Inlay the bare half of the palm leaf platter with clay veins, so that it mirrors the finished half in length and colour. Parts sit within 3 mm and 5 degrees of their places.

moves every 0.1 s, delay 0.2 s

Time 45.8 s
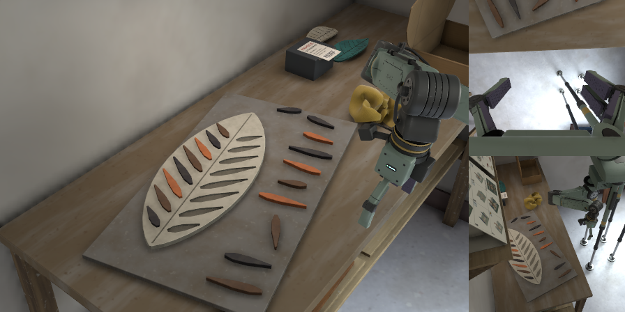C538 R567676444489599509566500575120e583650521

hold
B502503500
B509510500
B517520500
B524528500
B527533500
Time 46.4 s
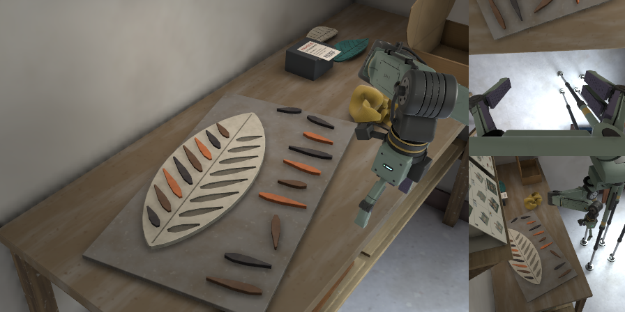C538 R564675443489599509566501575120e580650521

B528533500
B526531500
B521525500
B513516500
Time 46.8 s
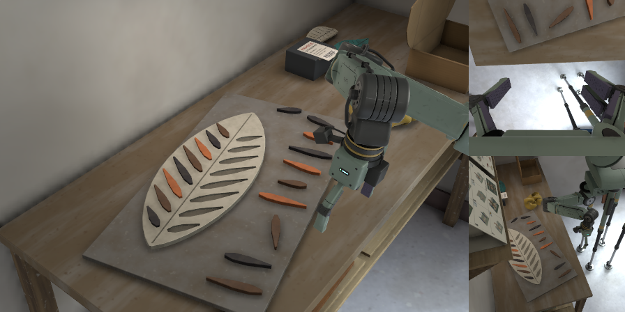C538 R545676441489599509566500575120e563650519

B506507500
hold
hold
hold
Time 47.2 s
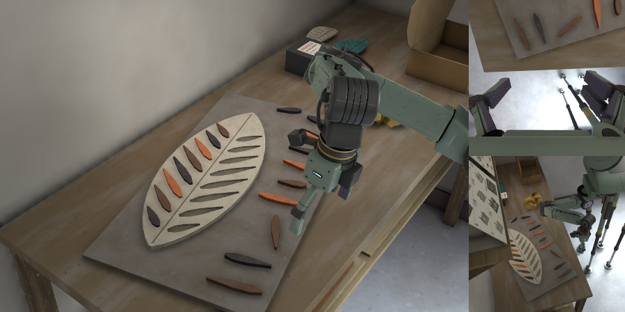C538 R537676440489599509566500575120e553650517

hold
hold
hold
R500500501e503495503
R500502504500499500491e505494507
